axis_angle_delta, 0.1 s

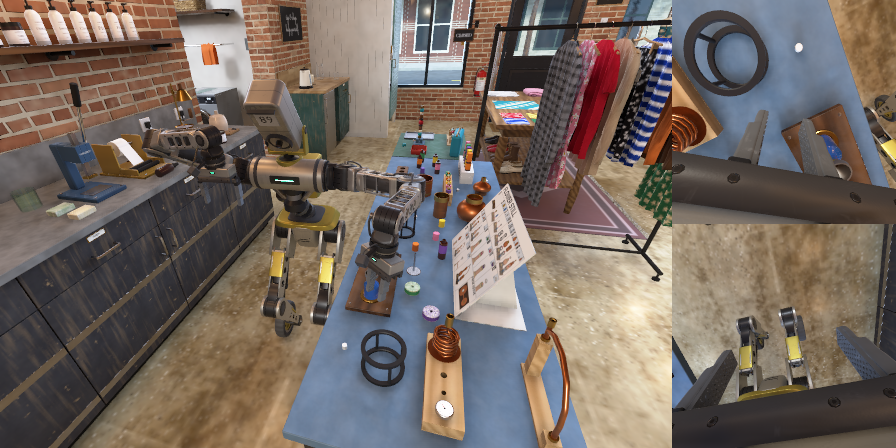R 315 -134 281, 0 0 -100, 0 -100 0, 110. L 522 396 161, 9 -10 -99, -67 -74 1, 35. Base. Camera 1159 463 751, -83 -22 -51, -23 97 -4

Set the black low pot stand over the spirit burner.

left position: 3.7 0.2 -0.8; rotation: -0.08 -0.33 -0.94 3.5
base: 0.0 0.0 0.0
